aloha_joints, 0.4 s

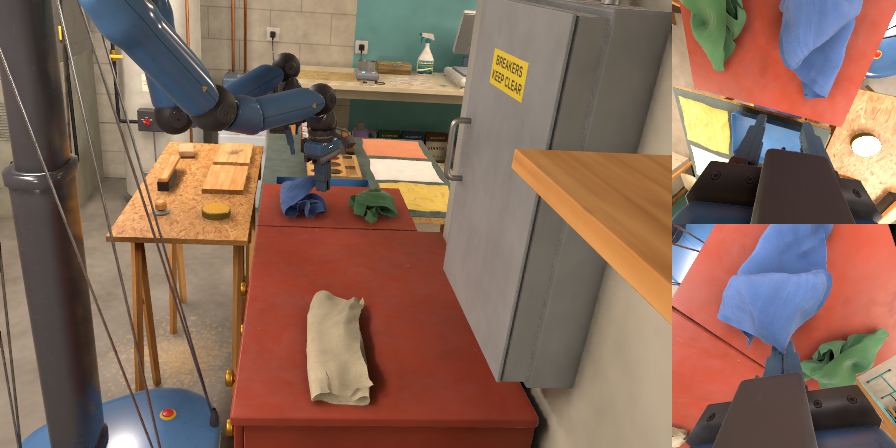R joints -44 36 58 -3 -90 -103, 503 174 995, 8 0 -100, 55 84 5, 6. L joints 23 2 116 6 -105 -112, 452 350 1042, 24 -1 -97, -97 1 -24, 49. Torso joints 844. Base. Camera 418 -1292 1530, 8 91 -40, 100 -6 6
[0.402, 0.026, 2.023, 0.103, -1.826, -1.949, 0.53, -0.763, 0.626, 1.007, -0.050, -1.573, -1.800, 0.07, 0.844, 0.000, 0.000, 0.000]

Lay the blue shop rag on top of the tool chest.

[0.402, 0.027, 2.022, 0.102, -1.826, -1.949, 0.53, -0.730, 0.550, 1.210, -0.081, -1.667, -1.621, 0.06, 0.844, 0.000, 0.000, 0.000]
